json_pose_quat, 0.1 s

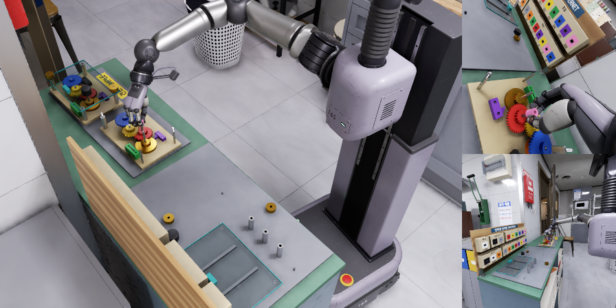R 543 -362 86, 2 -1 -100, 81 59 1, 8, tips 12 27 104, 20 47 105, 5 48 106, -8 36 47. Base. Camera 845 648 1054, -35 -58 -74, -85 52 0
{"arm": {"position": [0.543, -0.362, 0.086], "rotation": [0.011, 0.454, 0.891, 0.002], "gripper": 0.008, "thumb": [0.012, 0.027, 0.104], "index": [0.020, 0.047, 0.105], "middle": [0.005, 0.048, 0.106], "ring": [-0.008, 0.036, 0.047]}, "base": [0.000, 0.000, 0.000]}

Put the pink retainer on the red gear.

{"arm": {"position": [0.543, -0.362, 0.081], "rotation": [0.015, 0.454, 0.891, 0.000], "gripper": 0.000, "thumb": [0.013, 0.034, 0.102], "index": [0.019, 0.044, 0.104], "middle": [0.005, 0.044, 0.104], "ring": [-0.008, 0.035, 0.048]}}
